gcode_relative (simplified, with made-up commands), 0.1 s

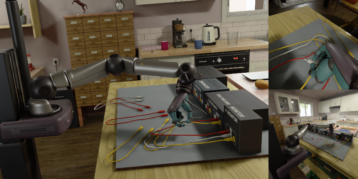R 645 -160 56, 28 -32 -91, -90 -41 -13, 1, tips 17 35 106, 19 56 108, 6 45 62, -10 43 55, -22 42 51. Base. Camera 424 -1254 547, 2 96 -28, 100 -5 -8

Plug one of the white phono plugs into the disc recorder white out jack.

G91 G1 X4.5 Y0.0 Z2.0 A0.4 B-0.7 C3.7 S0.0
